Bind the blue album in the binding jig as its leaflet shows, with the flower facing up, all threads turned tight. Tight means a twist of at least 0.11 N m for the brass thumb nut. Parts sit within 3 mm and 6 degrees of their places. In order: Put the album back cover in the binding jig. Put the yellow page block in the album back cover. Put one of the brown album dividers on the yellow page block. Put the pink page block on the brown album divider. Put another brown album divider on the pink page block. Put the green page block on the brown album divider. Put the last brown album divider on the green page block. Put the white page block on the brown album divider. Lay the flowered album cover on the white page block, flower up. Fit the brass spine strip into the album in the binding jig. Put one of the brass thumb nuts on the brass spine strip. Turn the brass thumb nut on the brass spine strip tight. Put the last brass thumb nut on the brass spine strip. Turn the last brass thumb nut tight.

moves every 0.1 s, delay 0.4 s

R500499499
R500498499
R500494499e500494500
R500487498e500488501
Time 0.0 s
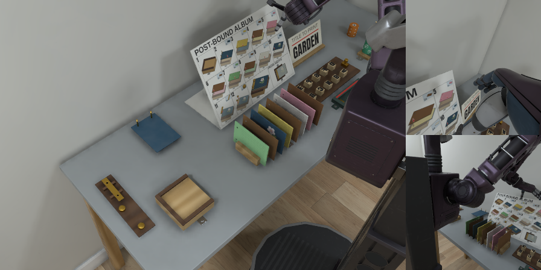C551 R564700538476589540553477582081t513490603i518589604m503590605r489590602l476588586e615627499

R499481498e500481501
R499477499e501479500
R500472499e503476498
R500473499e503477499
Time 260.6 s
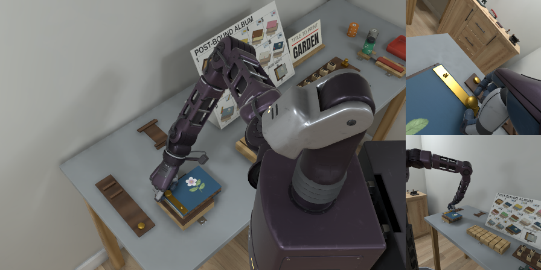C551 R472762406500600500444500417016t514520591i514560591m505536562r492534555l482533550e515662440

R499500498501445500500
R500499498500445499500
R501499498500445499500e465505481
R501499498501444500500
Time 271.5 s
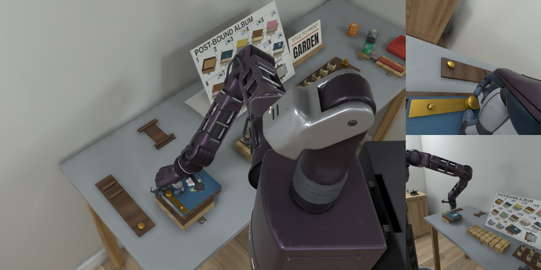C551 R472762406500600500402500479017t514518591i514560591m506536558r492534550l482534545e527667440

R499499498500483500500
R499499499500485500500r500500502
R499499499500485500500
R500500499500485500500
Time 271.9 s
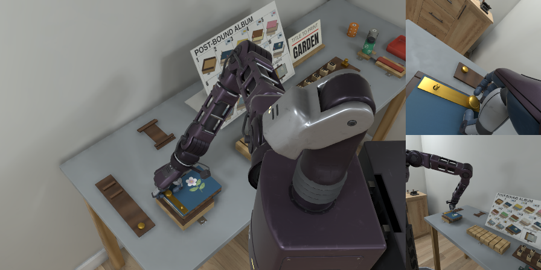C551 R472762406500600500414500449016t514519591i514560592m505536561r492534553l482533549e524665441

R500500500500486499500
R501500499500485499500
R500500499500481500500
R500500498500468500500e484504495
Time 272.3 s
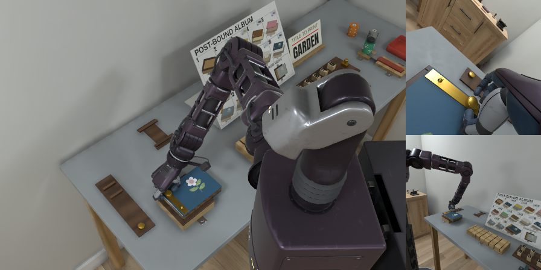C551 R471761406499600500428499431016t514520591i514560592m505536562r492534555l482533550e518662440

R500500498500457500500
R501500499501454499500
R499500499501460499500
R499499498501474499500
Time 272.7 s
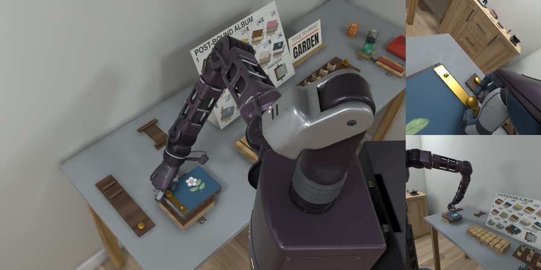C551 R471761406499600500448499415016t514520591i514560592m505536562r492534555l482533550e512661439

R500499498500487500500
hold
hold
hold
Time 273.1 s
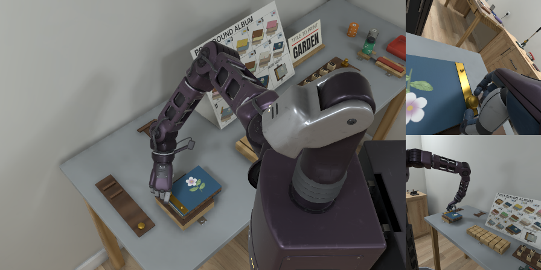C551 R471762406500600500505500400016t514520591i514560592m505536562r492534555l482533550e503663436

Rt500502500i500498500
Rt501505500i501495500
R500500498
Ri500495500
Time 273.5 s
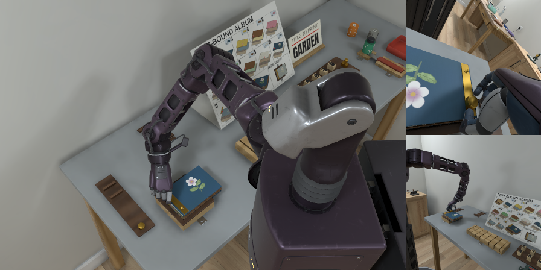C551 R471761406500600500512500401015t514520591i514559592m505536562r492534555l482533550e503664435

Rt500501500i500495500
Rt499497500i500495500
Rt499499499i500499499
R500499499t500507497i501493496m500500499r500500499l500500499
Rt502514494i503488492m500500497r500500497l500500498
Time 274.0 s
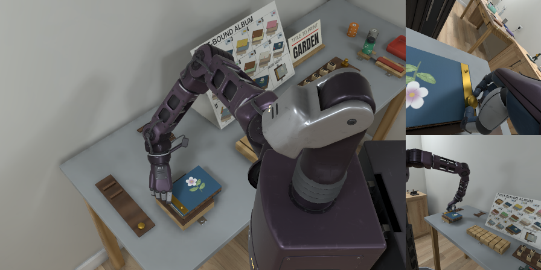C551 R471762406500600500512500401009t515524591i515554592m505536562r492534555l482533550e503664435

Rt502517493i503485491
Rt502515493m500500497l501500498
Rt502516492i502483490m500500497r499500498l501501498
Rr499500498
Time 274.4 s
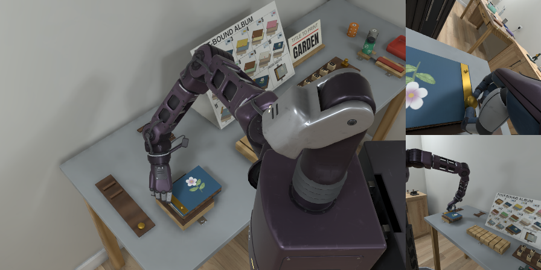C551 R471762405500600500512500401007t514524590i515552591m506536561r492534554l482533549e503664435

R501500499500501500500t502516492m500500497r500500498l500500498
R500500499500503500500r500500498l500500498
R500500499501511500500t501511495i502488494m500500497r500500498
R500500499501520500500t501507497i502492496r500501498l500500498
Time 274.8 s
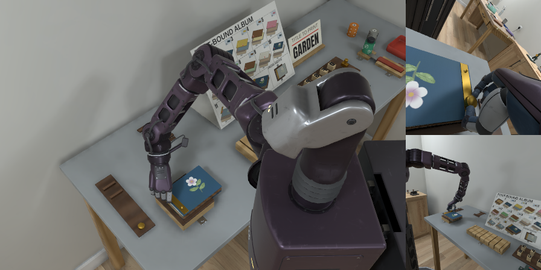C551 R471761405500600500512500401007t514525590i515552591m506536557r492534551l483534547e503664435

R500500499500525500500t501508497i502491496m500501498r500501498
R500500499500527500500t501510496i502489495l500501499
R501500499500527500500t501512494i502488494m500501499r500501499l500501499
R501500499500528500500t502515493i502487493
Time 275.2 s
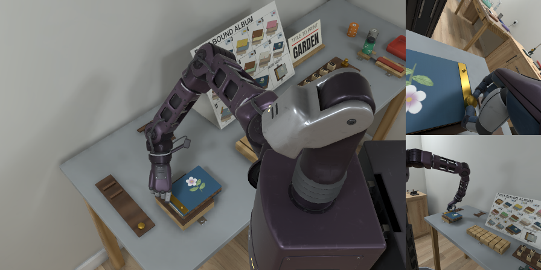C551 R471762406500600500496500400007t514525590i515551591m506536554r492534549l482534545e505663436

R501500499500527500500t503516491i503486491l500501499
R501500498500527500500t503517491i502484491r499501499
R501500498500525500500
R501499498500523500500i503485491
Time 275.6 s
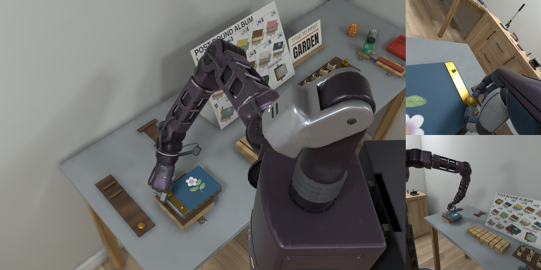C551 R471762406500600500459500409007t513524591i516551591m506537553r492535547l482534543e512662439

R501500497500520500500t503517490
R501500497501518500500
R501500497500516499500
R501500497500515499500
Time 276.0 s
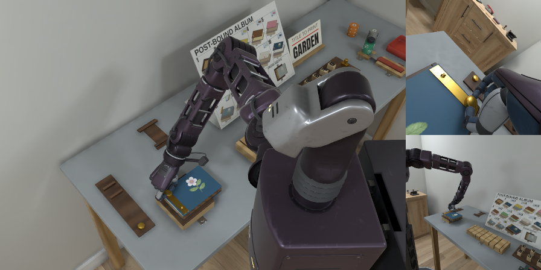C551 R471762406500600499429499429007t514524591i515551591m506538553r491536547l481535542e518662440

R501500497500518500500
R501500497500523500500e510506500
R501499497500520500500
R501499497500511500500
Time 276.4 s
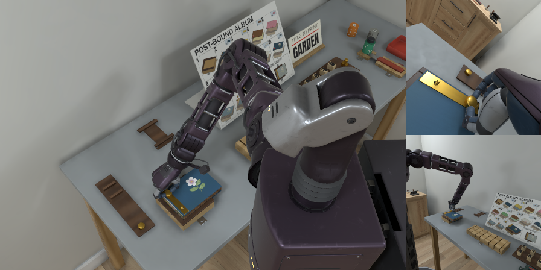C551 R471762406501600500414500448007t514525591i515551591m506538553r491536547l481535542e524665440

R501500497500503500500t502509496i502492496
Rt500500499i500499500
R501499497t500498500i500502500
Rt499495501i499504500
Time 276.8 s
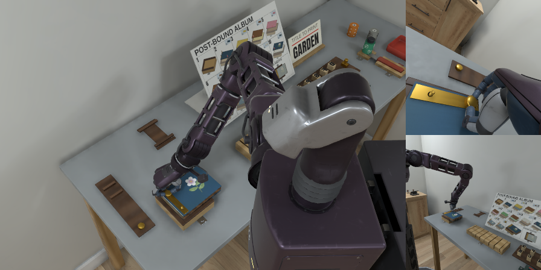C551 R471762406500600500404500471007t514525591i515551591m506538553r491536547l481535542e527666440

Rt500494500i499506499m500499502r500500501l500500501
Ri499506499m500500505r501497503l501497503
R500500499t501500499i500503500m500500506r500499504l500499504
Rm500500505r500498504l501499505
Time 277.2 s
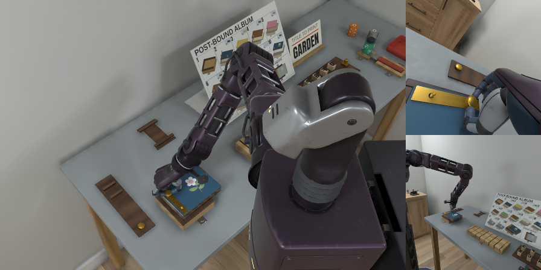C551 R471762406500600499404500471010t513523591i515554592m506538553r491536547l481535542e527666440

R500500499500495500500m500500505r500500505l500500504
R500499499500487500500l501499503
R500499500501481500500r500500503
R500500499500479500500
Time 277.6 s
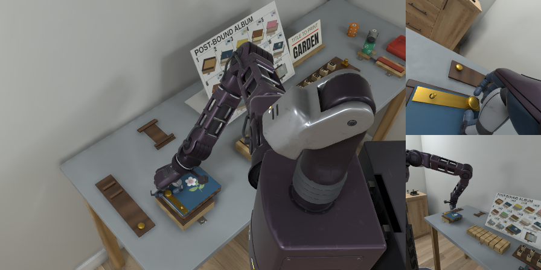C551 R471762406500600499404500471016t514520591i514559591m506537558r491534551l482534546e527666440

R499499499500481500500r500500501l500500501
R499499499500483500500r500500501
R499499499500485500500
R499500499500486500500
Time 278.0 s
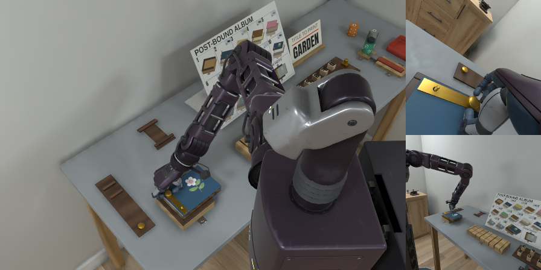C551 R472762406500600500414500450015t514520590i514558591m506537562r492534555l482533549e525665440

R500500499500486500500
R501500499500483499500
R501500498500473499500
R500500499501469500500
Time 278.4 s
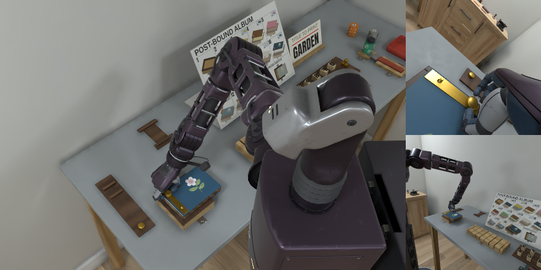C551 R471761406500600500427499431015t514520590i514558591m506537562r492534555l482533550e518662440

R500500500501480500500
R500499499500493499500
hold
hold
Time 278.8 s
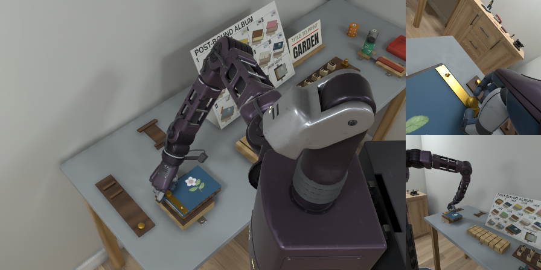C551 R471762406500600500455500411015t514520590i514558591m506537562r492534555l482533550e512661439

Rt500505500i500495500
hold
Ri500495500
Rt500499500i500495500
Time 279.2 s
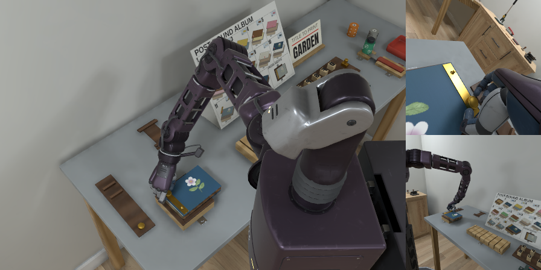C551 R471761406501600500461500408015t514520590i514558591m506537562r492534555l482533550e511661439

R500500499500502501500t500500499i500497499
R500500499500505501500t501508496i502492495m500499499r500500498l500500498
R500500499500513500500t502515493i503487492m500500497l501500498
R500500499500520500500t502516492i503486491r500500497
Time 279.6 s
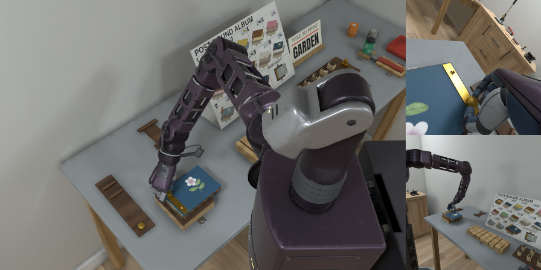C551 R471761406500600500460500408009t514523591i515553592m506537562r492534555l482533550e511661439

R500499499500524500500t502517492i502484491m500500497l501501498
R500499498500524500500m500500497r500500498
R500499498500521500500r500500498l500500498
R501500498500517500500m500500497r500500498l500500498
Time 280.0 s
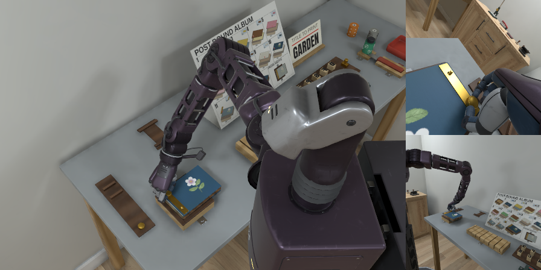C551 R471762406500600499445499416007t514525590i517552591m506537559r492534553l482533548e514661439

R501500498500514499500
R501500498500515499500t504517491m500500498r500500498l500500498
R500500499501518500500
R501500499501518500500t505517491m500501498r500501498l500501498
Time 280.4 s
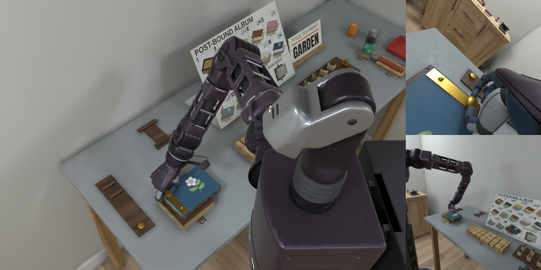C551 R471762406500600499423499436007t513525590i517552591m506537556r492534551l482533546e520663440

R501500499500512500500
Rt504513493i500486492
R500500498t501505498i499495498m500499501r500499500l500499501
Rt499499500i499501500r500499501l500499501
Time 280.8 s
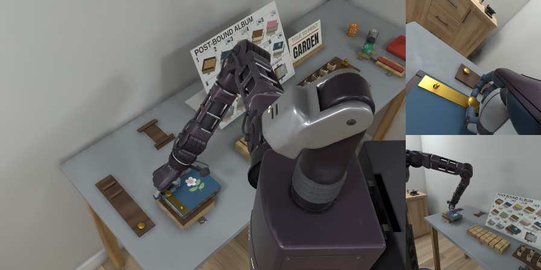C551 R471762406500600500410500456007t513525591i517552591m506537554r492534549l482533544e526666440

Rt498497500i499503500
Rt499495501i500505500
hold
Rt501498500i500504500m500500501r500500501l500500501
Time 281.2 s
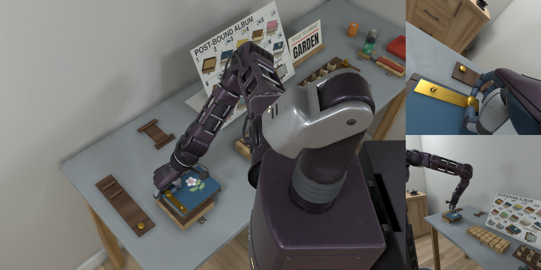C551 R471762406500600500409500460008t513524591i517552592m506537554r492534549l482533544e527666440

Ri498502500m500500504r500500502l501500503
Rt502501499m500500505r500501504
R500500499500495500500m500500505l500500503
R500500499500490500500i498500500m500500504r500500503l500500503
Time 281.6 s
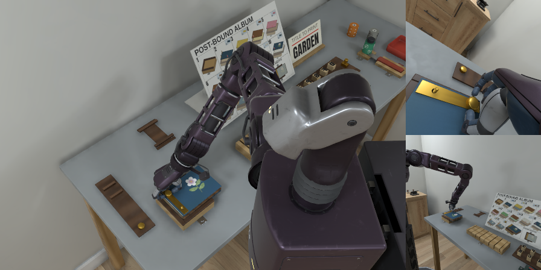C551 R471762406500600500409500460015t512520591i517558592m506537555r492534550l482533545e527666440

R500499499500487500500m500500503l500499502
R500499499500487500500r500500502l500500501
R499499499500487500500l500500501
R499499499500488500500
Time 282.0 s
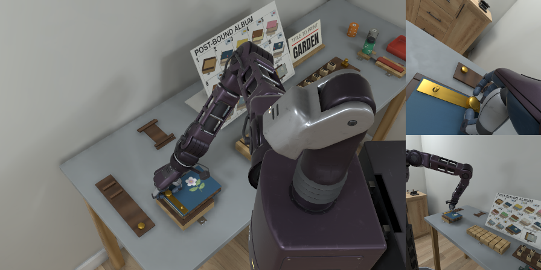C551 R472762406500600500412500453014t514520591i515558592m506536560r492534553l482533548e526666440

R500499499500487500500
R501500499500483500500
R501500499500480500500
R500500500501479500500e485498497
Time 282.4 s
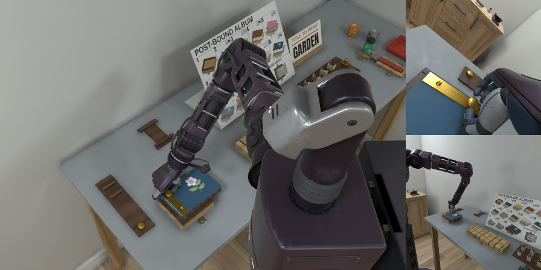C551 R471761406500600500422500438014t514521591i514558592m506537562r492534555l482533550e520663440

R500500500501481499500
hold
hold
R501500499500500500500
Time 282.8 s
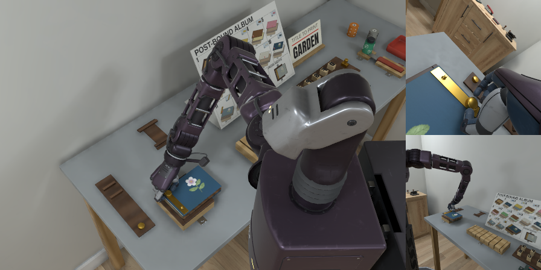C551 R471761406499600500441499419014t514521591i514558592m506537562r492534555l482533550e514660440

hold
hold
Rt501505500i501495500
hold
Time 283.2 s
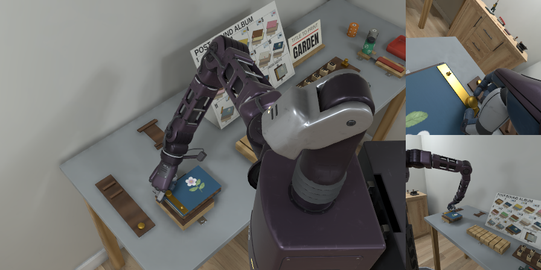C551 R471761406500600500449500414014t514521590i514558592m506537562r492534555l482533550e512660439

Ri501495500
Rt500498500i500495500
Rt500502498i500495498
Rt501510495i502490494m500500498r500500498l500500498
Rt502515493i503487492m500500497l501500498
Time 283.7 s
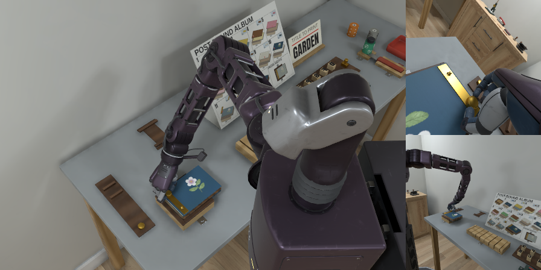C551 R471762406500600500449500414009t514524591i515554592m506537562r492534555l482533550e512660439

Rt501511496i502490495r500500497
Rm500500497l501501498
Rt501512495i501488494m500500497r500500498
Rt501508497i501491496r500500498l500500498
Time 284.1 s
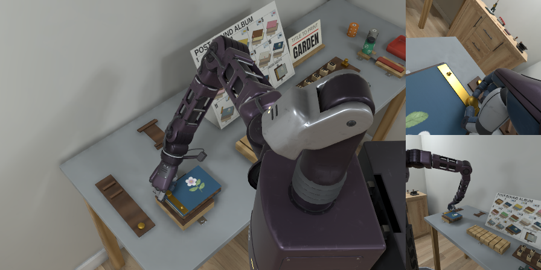C551 R471762406500600500448500414007t515524590i516552591m506537560r492534554l482533549e512660439

R500500499500502500500i501492496m500500497r500500498l500500498
R500500499500507500500t501509496i500490495r500500498
R499500499500515500500t501507497i500492496m500500498r500500498l500500498
R499500498500520500500m500500498r499500498
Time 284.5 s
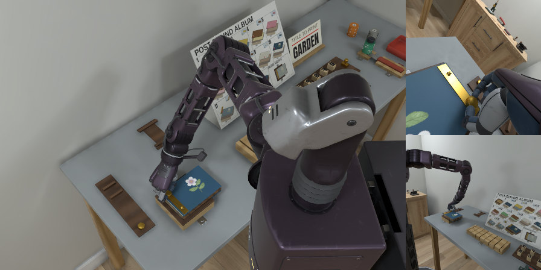C551 R471762406500600500448500414007t514525590i516552592m506537557r492534551l483534546e512660439

R500500498500518500500m500501498l500500498
R500499499500515500500t502508497r500501498l500501499
R500499499500513500500t503510496i502490496r500501499
R500499499500513500500t503512494i502489494
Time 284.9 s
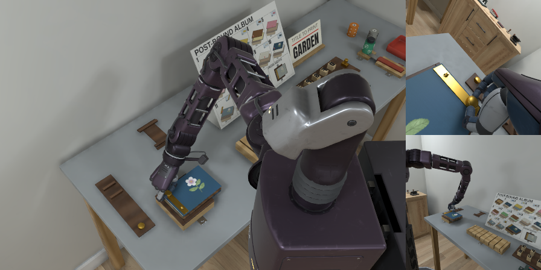C551 R471762406500600500434500425007t513525590i515552591m506537554r492534549l482534544e515661440

R500499499500513500500t504514493i503487493r500501499l500501499
R501499499501513500500t504516492i503486492
R501499499500513500500t504517491i502484491
R501500498500517500500i500484490
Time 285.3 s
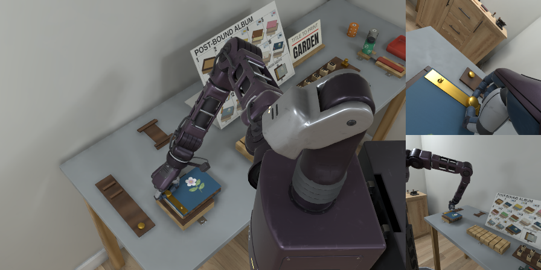C551 R471762406500600499420500440007t513525591i515551591m506538553r492535548l482534543e521664440

R500499498500521501500
R500499499500517501500
Rt504515492i503485491
Rt502507497i501493497
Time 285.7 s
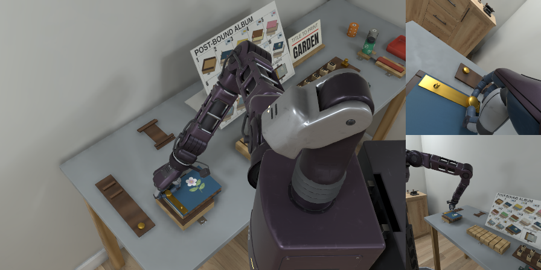C551 R471762406501600500409500458007t513525590i516552592m506538553r492536547l482535542e527667440

Rt500499500i500501500
Rt499497500i499503500
Rt499495500i499505500
Rt500495500
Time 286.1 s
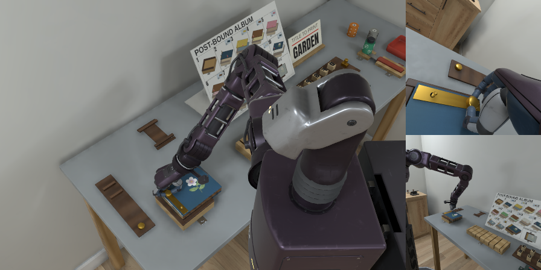C551 R472762406500600499404500472007t513525590i516552592m506538553r492536547l482535542e530668440

Rt500497500i499504500
Rt501500500m500499504r500498502l500499501
Rm500500505r500499505l500498504
R500499499501495500500t502501500m500500506r500499504l501497504
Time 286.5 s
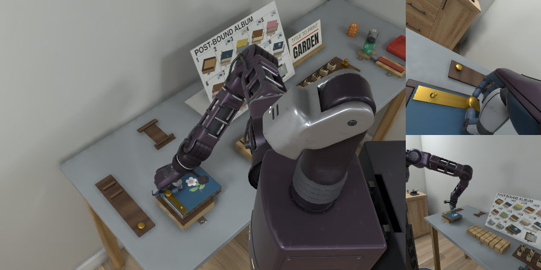C551 R472762406500600499404499472014t512520590i514556592m506538553r492536547l482535542e530668440

R500499499501488500500m500500505r500500503l501499505
R499500499500483499500m500499504r500501503
R499500499500481499500m500499503r500500503
R499499499500483500500l500500502
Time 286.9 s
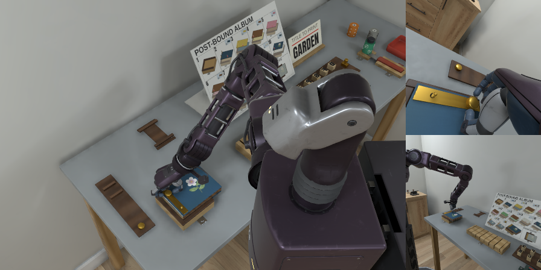C551 R472762406500600500405500469015t513520591i514558592m506537557r492534551l482533546e529668440

R500499499500486500500r500500502
R500499499500488500500r500500501
R500499499500489500500r500500501
R501500499500489500500r500499501
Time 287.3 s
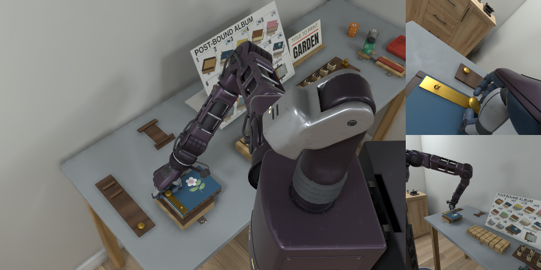C551 R471762406500600500415500447014t514520591i514558592m506536562r492534554l482533549e525665440

R501500499500489500500
R501500499500489500500
R500500499500489500500
R500500498500480500500e487499497
